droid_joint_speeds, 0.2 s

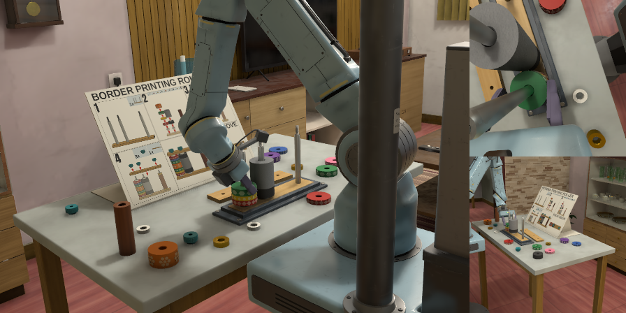R joints -14 32 8 136 -66 53 -26, 373 11 67, -8 -57 -82, -99 14 0, 69. Torso joints 497. Base. Camera -436 779 489, 71 -64 -30, -68 -73 -5

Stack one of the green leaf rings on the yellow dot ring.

[-0.04, -0.04, 0.03, 0.05, 0.04, 0.01, 0.04, 0.04, 0.000, 0.000, 0.000, 0.00]
